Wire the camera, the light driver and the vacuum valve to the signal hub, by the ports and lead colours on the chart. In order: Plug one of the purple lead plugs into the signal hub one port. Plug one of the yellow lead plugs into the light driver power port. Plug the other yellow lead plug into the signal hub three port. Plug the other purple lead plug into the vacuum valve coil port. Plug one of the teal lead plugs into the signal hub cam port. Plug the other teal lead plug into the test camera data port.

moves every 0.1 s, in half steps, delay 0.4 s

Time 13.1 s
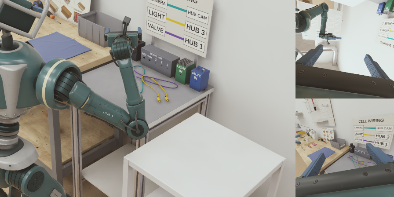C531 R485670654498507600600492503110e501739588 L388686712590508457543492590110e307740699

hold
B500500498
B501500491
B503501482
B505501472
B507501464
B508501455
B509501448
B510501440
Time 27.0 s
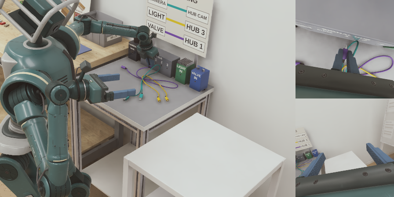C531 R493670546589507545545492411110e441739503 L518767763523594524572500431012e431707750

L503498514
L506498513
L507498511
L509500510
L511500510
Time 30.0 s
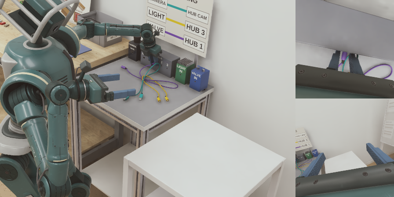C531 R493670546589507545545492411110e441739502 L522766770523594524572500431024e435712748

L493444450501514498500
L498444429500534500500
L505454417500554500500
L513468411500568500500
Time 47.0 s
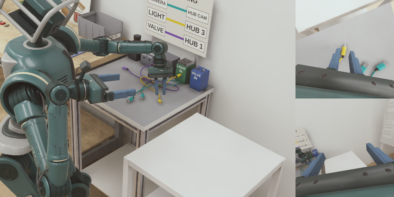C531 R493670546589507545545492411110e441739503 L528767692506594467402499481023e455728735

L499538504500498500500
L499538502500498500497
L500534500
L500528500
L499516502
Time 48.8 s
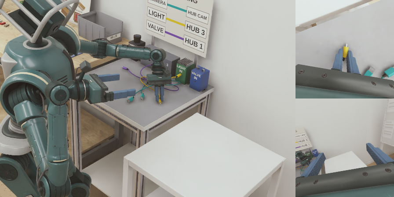C531 R493670546589507545545492411110e441739503 L528775693507594467402500478011e452730735

L490454556497412501500
L493466559497410501500
L494474564499406502500
L493482566499406502500
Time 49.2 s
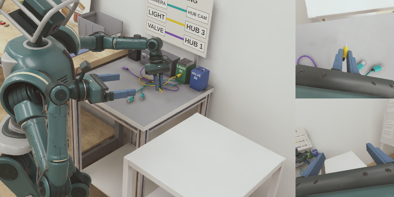C531 R493670546589507545545492411110e440739503 L526761701519594472417500444011e446722741

L497490567500408500500
L498498570498408499500
L501504573498408499500
L502510575499410502500
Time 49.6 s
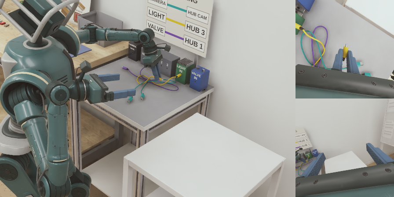C531 R493670546589507545545492411110e440739503 L525755714532594490470500404011e438715747

L509518580499414502500
L516528580500422500500
L523536578500444500500
L528542570500468500500
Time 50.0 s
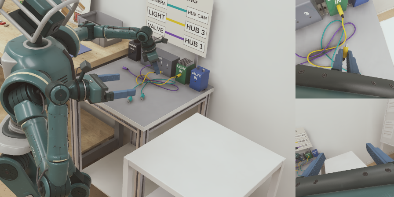C531 R493670546589507545545492411110e440739503 L525756729531594512535500406011e438715747

L526536550501486498500
L519524528
L510512512
hold
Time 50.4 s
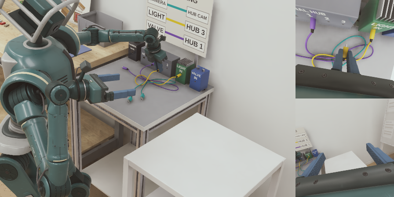C531 R493670546589507545545492411110e440739503 L529763745523594524571500429011e443720744

hold
hold
L500500506
L500500513
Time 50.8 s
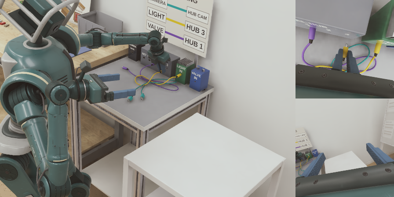C531 R493670546589507545545492411110e440739503 L532766749524594524572500431011e445722742

L502500513
L504500512
L507500509
L509500510
L511500510
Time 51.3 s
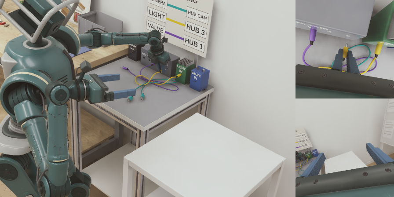C531 R493670546589507545545492411110e440739503 L532766751524594524572500431011e445721742

L510500512
L511500510
L512502513503498499500
L515502516
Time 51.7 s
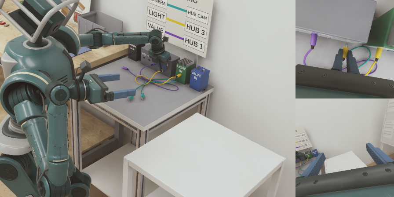C531 R493670546589507545545492411110e440739503 L534766753524594524572500430011e446722742

L517502517
L515502516
hold
hold
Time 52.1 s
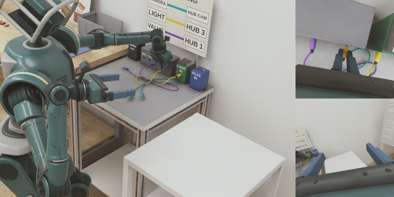C531 R493670546589507545545492411110e440739503 L535766754523594525572501431011e448722740

hold
L506502506
L501500503501500496500
L498500499
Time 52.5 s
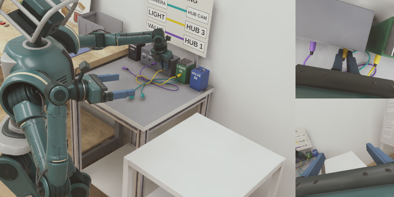C531 R493670546589507545545492411110e440739503 L536766755522594524572501431011e449722740

L497500497
L497500497500500500500
hold
hold
L500500500
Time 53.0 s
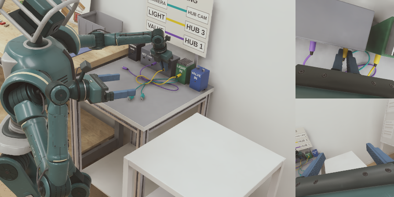C531 R493670546589507545545492411110e441739503 L536766755523594525572500431011e448722741

L502500501499500502513
L503500503
hold
hold
L499498497
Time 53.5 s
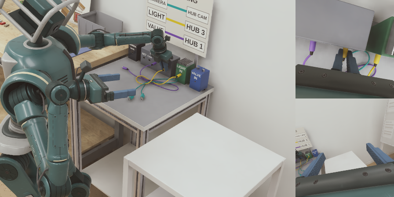C531 R493670546589507545545492411110e440739503 L536766755523594525572500431011e448722740

L495488496
L488476493
L471456492500494500500
L451440493500486500500
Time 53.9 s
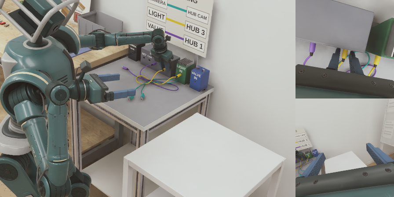C531 R493670546589507545545492411110e440739503 L536766755523594525572500431024e449722740

L433440503500466500500
L419454513500444500500e451454529
L416472520500430500500
L414486526500424500500
